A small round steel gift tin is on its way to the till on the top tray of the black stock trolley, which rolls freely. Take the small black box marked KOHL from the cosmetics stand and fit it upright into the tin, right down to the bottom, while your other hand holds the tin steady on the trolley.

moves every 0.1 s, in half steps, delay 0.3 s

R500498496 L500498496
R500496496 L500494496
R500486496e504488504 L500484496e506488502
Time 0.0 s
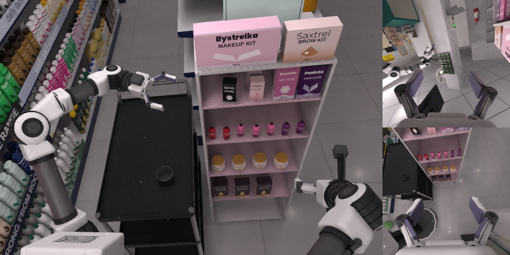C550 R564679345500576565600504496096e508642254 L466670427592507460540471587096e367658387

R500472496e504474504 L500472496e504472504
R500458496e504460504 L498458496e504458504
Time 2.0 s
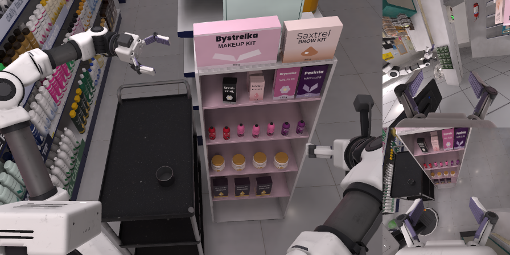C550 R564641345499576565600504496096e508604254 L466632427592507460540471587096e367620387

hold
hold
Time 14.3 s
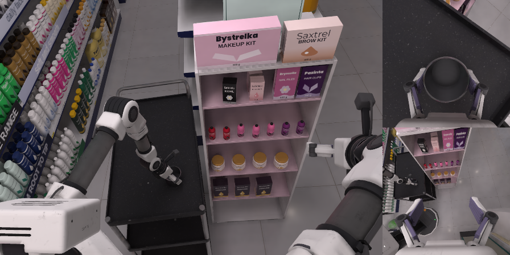C550 R564641345499576565600504496096e508604254 L449809435530593522559500420080e423680419

L530488454
L543492436
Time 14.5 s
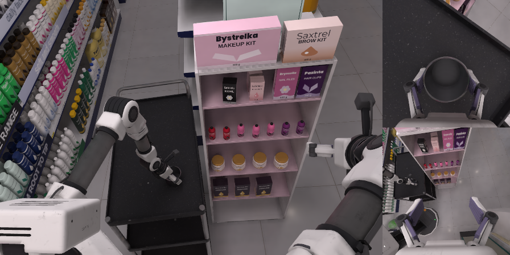C550 R564641345499576565600504496096e508604254 L449808434530593522560500420079e424680419

L552496423
L554496421
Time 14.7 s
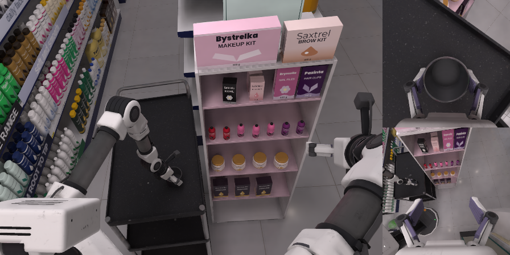C550 R564641345500576565600504496096e508604254 L451807431530593523560500420079e427679417

L552498421
L550498423
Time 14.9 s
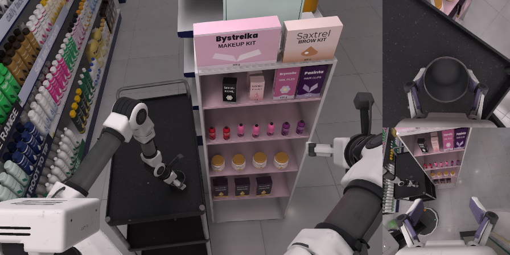C550 R564641345500576565600504496096e508604254 L456807423530593523560500420079e436678413

L549500428
L543502436
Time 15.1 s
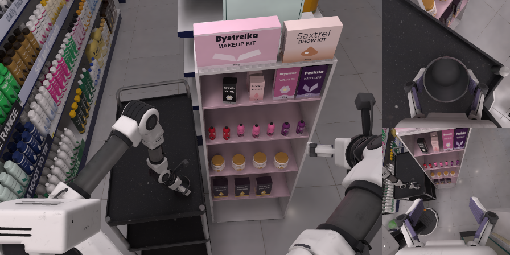C550 R565641345499576565600504496096e508604254 L463807414530593523560501420079e445678407

L530506452
L517510471
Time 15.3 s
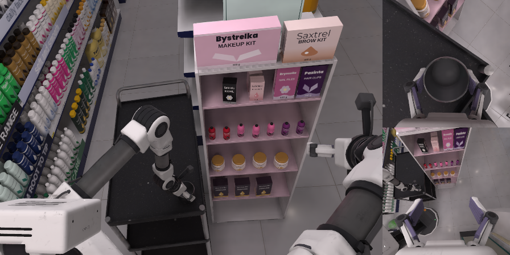C550 R565641345499576565600504496096e508604254 L467807409530593523560501420079e454678400

L505508488
L500504496500500500516
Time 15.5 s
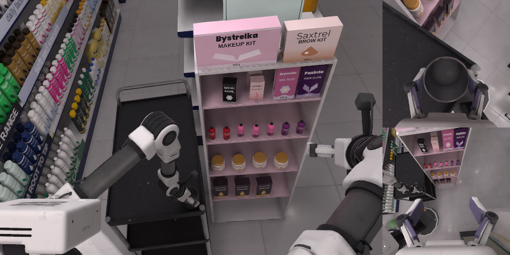C550 R565641345499576565600504496096e508604254 L471808403530593523560501420079e460679394

L498502500
hold
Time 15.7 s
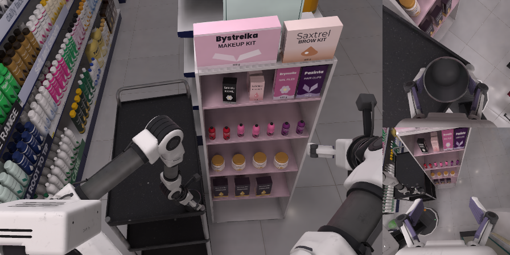C550 R565641345499576565600504496096e508604254 L471809402530593523560500420080e461680392

hold
hold
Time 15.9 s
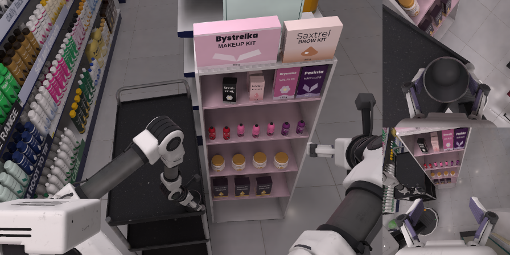C550 R565641345499576565600504496096e508604254 L471809402530593523560500420095e461681392

hold
hold
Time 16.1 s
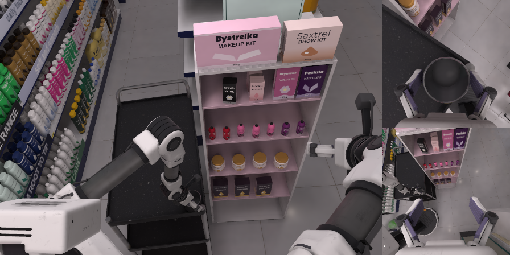C550 R565641345499576565600504496096e508604254 L472809402530593523560500420096e461681392

hold
hold
hold
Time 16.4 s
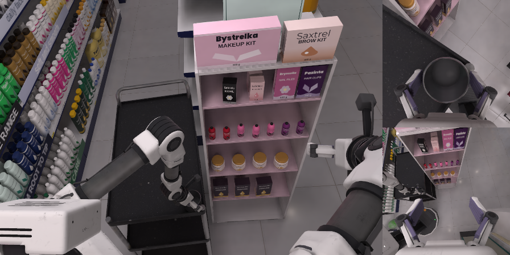C550 R565641345499576565600504496096e508604254 L472809402530593523560500420096e461681392

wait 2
R490512504502498500500 L492482496
R481532511504494502500 L486462495
R467558520506488504500 L486434495502500498500
R457580526508484506500 L494412502506496494495
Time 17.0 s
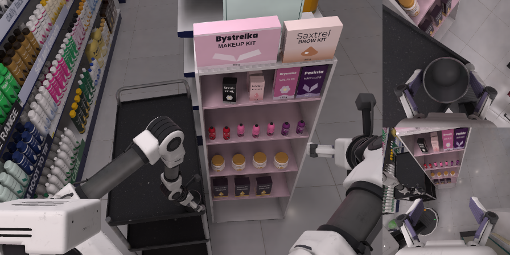C550 R565641345499576565600504496096e508604254 L472809402530593523560500420096e461680392

R450600532510482506500 L515398527511492489500
R446612535512480507500 L539392554515488485493
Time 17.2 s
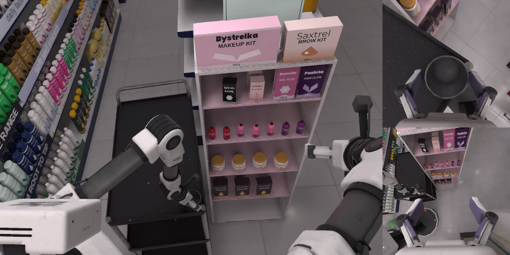C550 R563645346497575566600505499096e507604254 L470804401530593523560500420096e460674391

R442618537514480507500 L556390571519486483500
R442618539514480507500 L558390575519484483495
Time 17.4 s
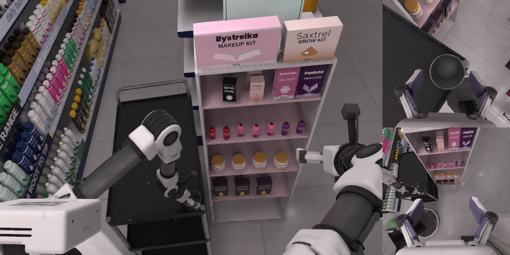C550 R558654349492573568600507505096e508604256 L470795402532591526561501421091e459665389

R440618539514478507500 L558390573521484481500
R440616537512478507500 L556390571521484481496
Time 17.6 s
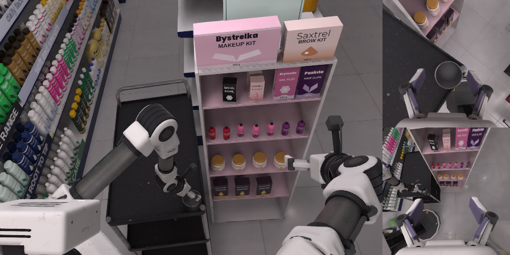C550 R552668354484569571599509514096e509605260 L476782410536587534565502424087e457656386

R440616535514478507500 L555390569521484481500
R440616535514480507500 L557390569521484481500
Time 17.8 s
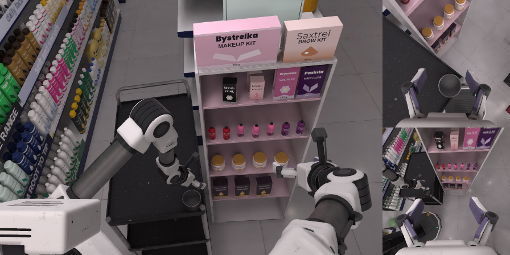C550 R548677357479566572598510519096e511607267 L480774416538583540568503427082e455649383

R440618535514480507500 L557390569523484483500
R440618535514478507500 L557388569523484483500
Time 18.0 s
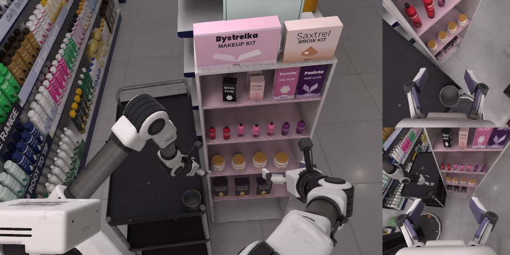C550 R542688361472563573596512526096e513610275 L486763423541578547572504431079e454643380

R440618533514478507500 L557388567523484483500
R440618533516480507500 L559388567523484481500
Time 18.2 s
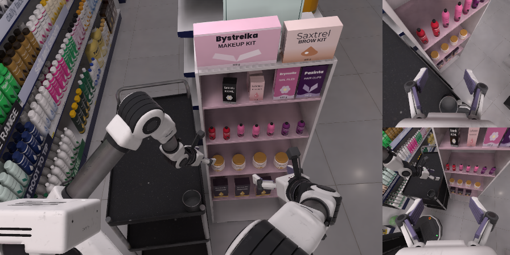C550 R536700364466558574593512533096e516615285 L492753429543572555576503435079e453639376

R438616533516480507500 L559390565523484481500
R438616533516480507500 L557390563523484481500
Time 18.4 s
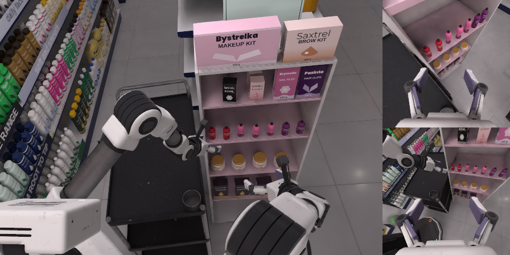C550 R529714369458553573590513542096e518622295 L499739438544563564581504441079e452635373

R437616531514480505500 L553400557521484483500
R437618531514480505500 L544412550517486485500
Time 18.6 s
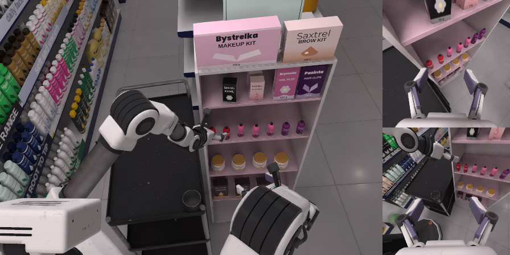C550 R524726372452548573586513549096e520631305 L505728445544556571584503446079e451634371

R437616531516480507500 L532438534513490489500
R435618531516480507500 L519458521510494494500
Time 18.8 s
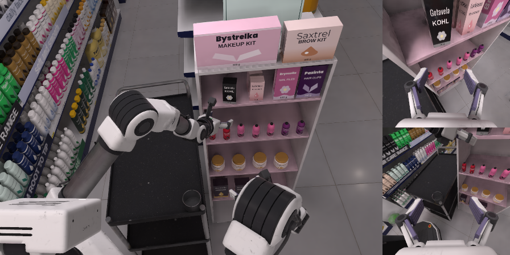C550 R519734375447545572583512554096e521642314 L509721450543550575586502449079e451633370

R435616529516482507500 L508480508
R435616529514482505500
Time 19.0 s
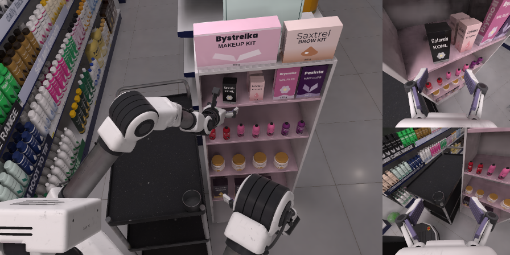C550 R513746378441541570579511560096e522654321 L514713455542544580589500454079e452633370

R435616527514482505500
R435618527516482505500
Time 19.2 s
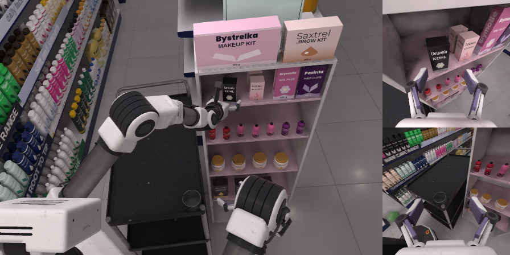C550 R506760382434534567574510567096e522667327 L516709457541541582589500455079e452633370

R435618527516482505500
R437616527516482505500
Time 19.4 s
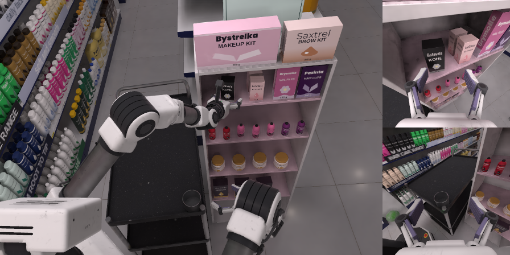C550 R501769385431531565570508571096e522680330 L516709457541541582589500455079e452633370

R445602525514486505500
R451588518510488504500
